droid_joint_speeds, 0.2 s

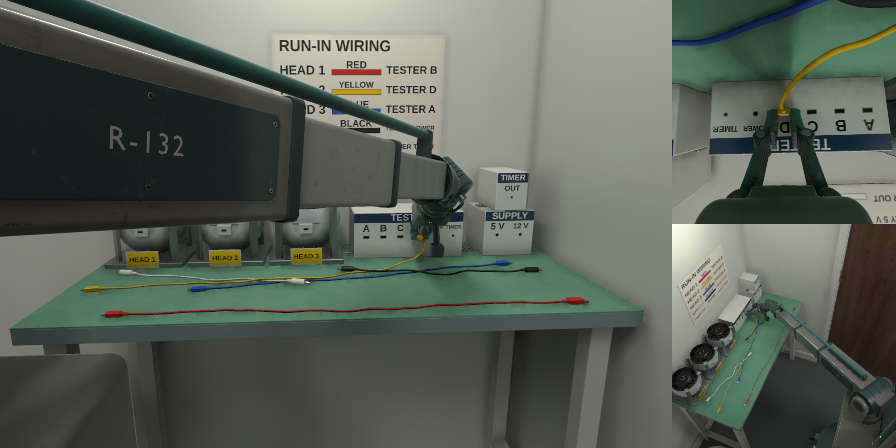R joints 34 81 190 190 41 -43 -56, 914 -469 68, 79 0 -61, -1 100 0, 15. Torso joints 591. Base. Camera -69 -225 313, 97 -5 -22, -5 -100 -1

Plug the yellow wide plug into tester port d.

[0.00, 0.00, 0.001, 0.001, 0.00, 0.00, 0.01, 1.00, 0.000, 0.000, 0.000, 0.00]
